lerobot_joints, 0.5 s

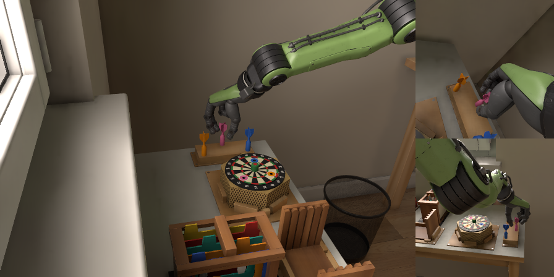R joints -6 34 80 -55 66, 405 -486 814, 1 -1 -100, 55 -84 1, 30, tips 14 24 124, 24 69 125, 6 69 125, -10 40 66. Torso joints 844. Base. Camera 686 269 1295, -26 -81 -53, -95 30 2
{"j1.pos": -6.2, "j2.pos": 34.1, "j3.pos": 79.6, "j4.pos": -54.9, "j5.pos": 66.4, "grip.pos": 31, "thumb_x.pos": 14.4, "thumb_y.pos": 24.5, "thumb_z.pos": 124.2, "index_x.pos": 23.5, "index_y.pos": 69.3, "index_z.pos": 125.2, "middle_x.pos": 6.2, "middle_y.pos": 69.0, "middle_z.pos": 125.0, "ring_x.pos": -10.1, "ring_y.pos": 40.2, "ring_z.pos": 66.1, "t1.pos": 843.9, "forward.pos": 0.0, "left.pos": 0.0, "turn_left.pos": 0.0}

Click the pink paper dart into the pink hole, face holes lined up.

{"j1.pos": -6.1, "j2.pos": 33.6, "j3.pos": 77.5, "j4.pos": -52.8, "j5.pos": 66.1, "grip.pos": 31, "thumb_x.pos": 14.5, "thumb_y.pos": 24.3, "thumb_z.pos": 124.3, "index_x.pos": 23.5, "index_y.pos": 69.5, "index_z.pos": 125.2, "middle_x.pos": 6.1, "middle_y.pos": 69.2, "middle_z.pos": 125.1, "ring_x.pos": -10.1, "ring_y.pos": 40.2, "ring_z.pos": 66.2, "t1.pos": 843.9, "forward.pos": -0.1, "left.pos": 0.0, "turn_left.pos": 0.0}
